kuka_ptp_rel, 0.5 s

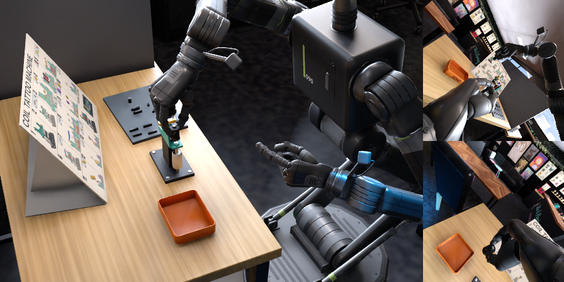R joints 128 -10 -96 52 91 -74 49, 586 152 1090, 3 1 -100, 97 26 3, 7, tips 15 31 124, 15 60 125, 7 45 63, -10 43 56, -22 42 51. L joints -16 36 30 138 119 -45 38, 335 200 996, 0 -99 14, -100 0 -2, 0, tips 33 -78 95, 29 -110 121, 6 -40 64, -10 -38 59, -22 -38 54. Torso joints 193. Base. Camera 916 1040 1798, -34 -71 -62, -90 43 0

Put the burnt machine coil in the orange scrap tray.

R: PTP_REL {A1 -13.04, A2 0.12, A3 2.18, A4 7.24, A5 -15.44, A6 2.91, A7 7.31}
R: GRIP(0.0)
L: PTP_REL {A1 0.03, A2 0.16, A3 0.21, A4 0.22, A5 0.02, A6 0.13, A7 0.29}
SET_torso({t1 -1.3})
